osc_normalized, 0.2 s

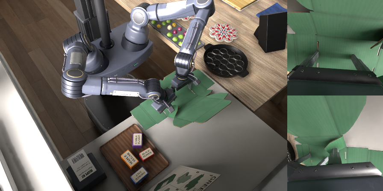R 544 8 46, 16 42 -89, 3 -91 -42, 0. L 492 131 16, 11 0 -99, 0 -100 0, 110. Base. Camera 957 -466 1034, -46 34 -82, 61 79 -1

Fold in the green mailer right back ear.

[-0.102, -0.233, 0.063, -0.045, -0.034, -0.013, 1.00, -0.002, -0.002, 0.002, 0.000, 0.000, 0.000, -1.00, 0.000, 0.000, 0.000]
